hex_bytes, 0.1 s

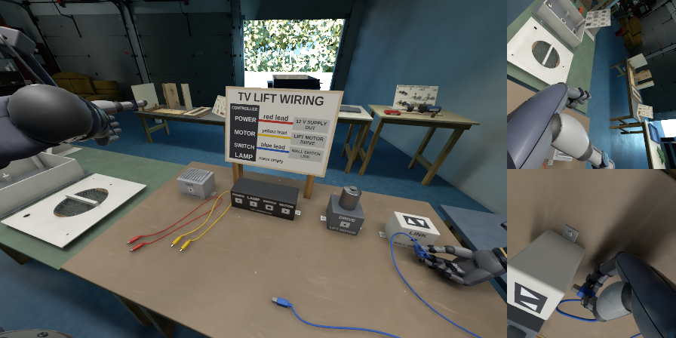R 501 481 306, -87 15 48, 15 99 -5, 6, tips 15 35 124, 23 57 125, 7 57 125, -10 43 56, -22 42 51. L -318 111 441, 22 11 97, 90 -40 -16, 96, tips 15 12 123, 21 -106 124, 4 -106 125, -13 -107 122, -28 -104 102. Base. Head 19 32. Camera 526, 0 53 85, 100 0 0

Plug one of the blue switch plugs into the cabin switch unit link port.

822803807800800800FFF800800800800800800800800800800800800800800800800800800800800800000800800800800800800800800800800800800800800800800800800800800
